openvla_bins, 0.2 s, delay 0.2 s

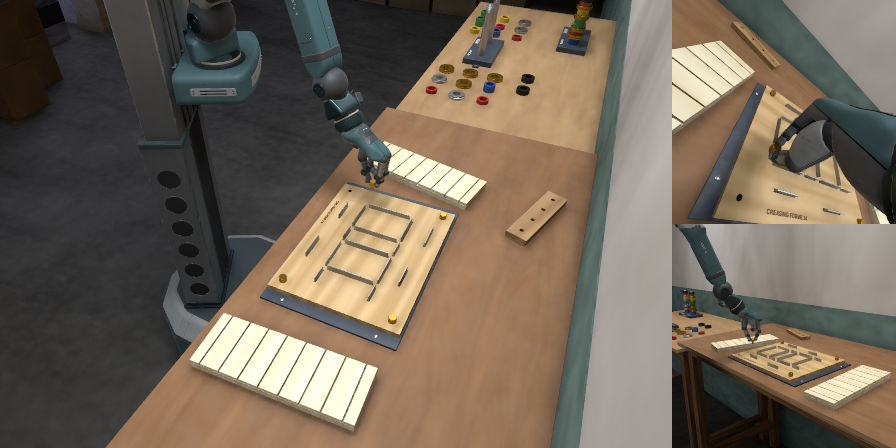R 85 -100 1150, 1 75 66, 76 43 -50, 3, tips 16 33 124, 16 58 126, 6 45 63. Base. Camera 769, 0 -75 -66

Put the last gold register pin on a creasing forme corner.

117 132 142 126 128 129 0 128 128 128 128 128 128 128 128 128 128 128 128
